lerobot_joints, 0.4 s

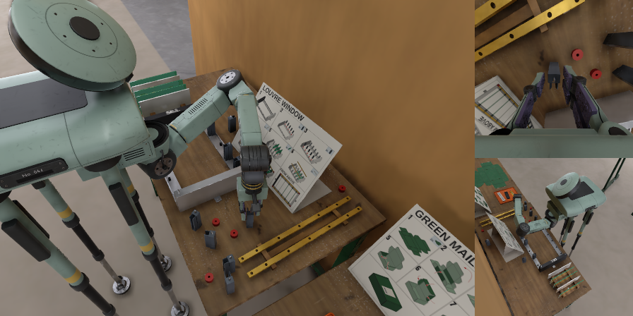R joints -18 110 73 128 64 90 -2, 441 -273 90, 0 0 -100, -93 36 0, 33. Torso joints 609. Base. Camera 167 -706 871, 32 61 -72, 89 -46 0
{"j1.pos": -17.7, "j2.pos": 109.9, "j3.pos": 73.2, "j4.pos": 128.2, "j5.pos": 64.1, "j6.pos": 90.3, "j7.pos": -2.4, "grip.pos": 28, "t1.pos": 608.8, "forward.pos": 0.0, "left.pos": 0.0, "turn_left.pos": 0.0}

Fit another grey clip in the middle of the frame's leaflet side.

{"j1.pos": -17.5, "j2.pos": 108.8, "j3.pos": 75.9, "j4.pos": 129.6, "j5.pos": 66.5, "j6.pos": 88.4, "j7.pos": -3.2, "grip.pos": 0, "t1.pos": 609.0, "forward.pos": -0.1, "left.pos": 0.1, "turn_left.pos": 0.0}
